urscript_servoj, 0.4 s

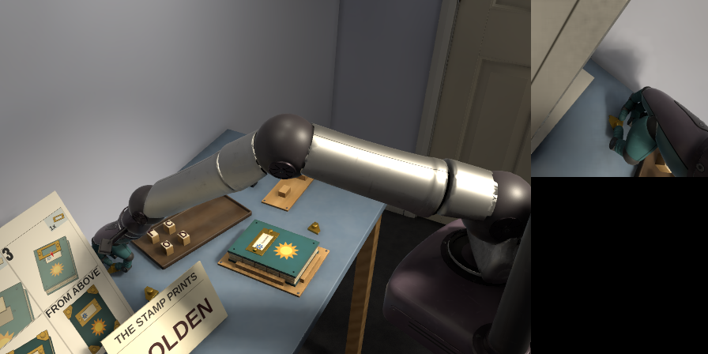R joints -42 74 -20 56 16 17 10, 675 381 5, 0 0 -100, 95 31 0, 2, tips 18 34 105, 19 58 106, 6 43 72, -10 40 64, -21 39 58. Torso joints 708. Base. Camera -198 748 887, 59 -55 -58, -68 -73 0
servoj([-0.7340, 1.2850, -0.3406, 0.9787, 0.2729, 0.2944, 0.1823])
rq_move(249)
set_thumb([0.018, 0.034, 0.105])
set_index([0.019, 0.058, 0.106])
set_middle([0.006, 0.043, 0.072])
set_ring([-0.010, 0.040, 0.064])
set_little([-0.021, 0.039, 0.058])
set_torso([0.708])
set_base([0.000, 0.000, 0.0000])

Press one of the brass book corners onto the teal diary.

servoj([-0.7275, 1.1532, -0.3273, 1.0845, 0.2617, 0.3143, 0.1507])
rq_move(255)
set_thumb([0.018, 0.039, 0.104])
set_index([0.019, 0.054, 0.105])
set_middle([0.006, 0.043, 0.067])
set_ring([-0.010, 0.041, 0.059])
set_little([-0.020, 0.040, 0.055])
